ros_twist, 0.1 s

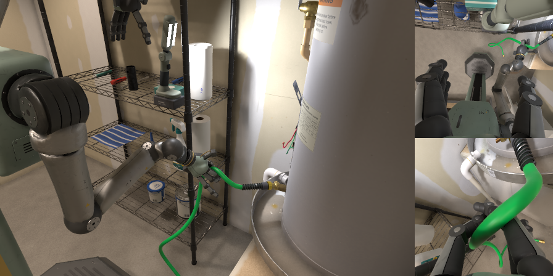R 537 -372 723, 62 -39 -68, -73 -62 -30, 0, tips 0 3 142, 23 -9 141, 0 12 149, -23 78 145. L 484 -48 1213, 0 0 -100, 0 -100 0, 126, tips 0 76 145, 23 -74 147, 0 -74 147, -23 -74 147. Camera -194 -815 1355, 73 49 -48, 55 -83 0

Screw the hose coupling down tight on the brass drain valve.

right_twist: {linear: {x: -0.080, y: -0.091, z: 0.116}, angular: {x: 0.00, y: 0.00, z: 0.00}}
right_gripper: {position: 0.000}
right_thumb: {thumb_x: 0.000, thumb_y: 0.000, thumb_z: 0.000}
right_index: {index_x: 0.000, index_y: 0.000, index_z: 0.000}
right_middle: {middle_x: 0.000, middle_y: 0.000, middle_z: 0.000}
right_ring: {ring_x: 0.000, ring_y: 0.000, ring_z: 0.000}
left_twist: {linear: {x: 0.000, y: 0.000, z: 0.000}, angular: {x: 0.00, y: 0.00, z: 0.00}}
left_gripper: {position: 0.126}
left_thumb: {thumb_x: 0.000, thumb_y: 0.000, thumb_z: 0.000}
left_index: {index_x: 0.000, index_y: 0.000, index_z: 0.000}
left_middle: {middle_x: 0.000, middle_y: 0.000, middle_z: 0.000}
left_ring: {ring_x: 0.000, ring_y: 0.000, ring_z: 0.000}
